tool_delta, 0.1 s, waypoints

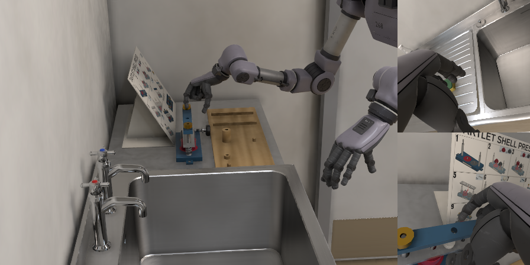R -31 760 1967, -22 96 -19, -80 -6 59, 34, tips 15 12 124, 23 80 126, 5 43 74, -11 40 66, -27 37 59. L 317 630 1197, 0 100 0, 92 0 38, 96, tips 15 12 123, 26 -105 124, 5 -106 125, -16 -106 122, -40 -102 103. Base. Camera 923, -1 40 92, 100 3 0

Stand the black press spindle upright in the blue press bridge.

R468509502492513531499t500499500i500500500m500500500r500500500l499500499 L500500500500500500500 B500500501
